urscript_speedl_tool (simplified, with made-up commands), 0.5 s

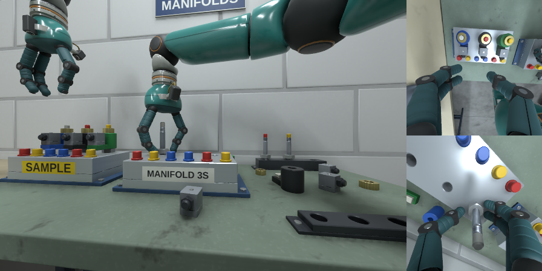R -97 29 335, -1 100 0, -81 -1 -59, 34, tips 0 -26 145, 12 25 147, -12 25 147. L -357 -113 318, 1 100 1, 99 -1 -10, 44, tips 0 32 146, 12 -30 147, -12 -30 147. Base. Head 6 0. Camera 105, 0 0 100, 100 0 0

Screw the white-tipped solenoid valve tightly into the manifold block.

right: speedl(in_tool([-0.004, 0.003, 0.000, 0.01, 0.02, -2.04]), a=5)
right: rq_move(201)
right: set_thumb([0.000, 0.006, 0.000])
right: set_index([0.000, -0.009, 0.000])
right: set_middle([0.000, -0.009, 0.000])
left: speedl(in_tool([0.000, 0.000, 0.000, 0.00, 0.00, 0.00]), a=5)
left: rq_move(164)
left: set_thumb([0.000, 0.000, 0.000])
left: set_index([0.000, 0.000, 0.000])
left: set_middle([0.000, 0.000, 0.000])
set_base([0.000, 0.000, 0.000])
set_head([0.00, 0.00])
